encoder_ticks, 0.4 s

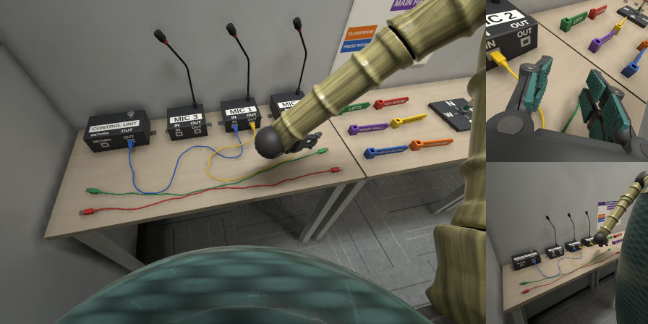R joints 120 22 35 129 55 95 156, 664 -229 85, 59 -65 -48, -74 -67 -1, 50. Torso joints 543. Base. Camera 125 -1 634, 61 -1 -79, -1 -100 0
3413,2297,2451,3513,2675,3128,3823,50,543,0,0,2048

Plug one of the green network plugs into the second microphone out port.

3394,2334,2458,3477,2776,3160,3866,50,543,0,0,2048
